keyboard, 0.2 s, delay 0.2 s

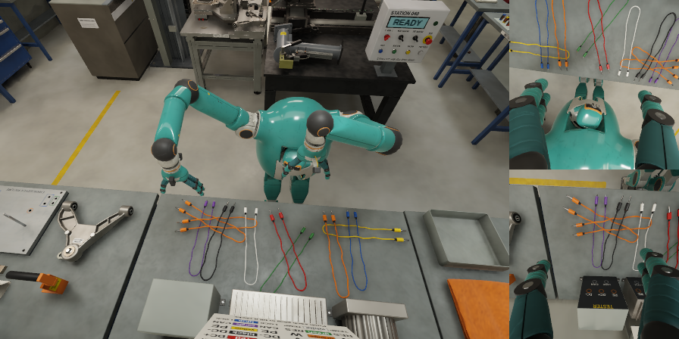R -277 800 497, 0 100 0, 100 0 0, 126, tips 0 -75 146, 12 74 147, -12 74 147. L 177 698 502, 0 100 0, -100 0 0, 126, tips 0 75 145, 12 -74 147, -12 -74 147. Base. Camera 1972, 0 80 60, 100 0 0

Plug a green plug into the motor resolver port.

B 19 -22 -1.4
